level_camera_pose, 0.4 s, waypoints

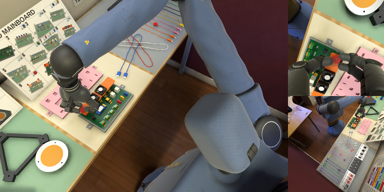R -233 809 420, 1 100 0, -98 1 18, 13, tips 0 -19 159, 15 17 161, -15 16 161. Base. Camera 1618, 2 85 52, 100 -3 0
R442702355501600500402501518013t500500500i500500500m500500500 B500500500

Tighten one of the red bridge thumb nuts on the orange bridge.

R442702355501600500407501537000t500512493i500489494m500488493
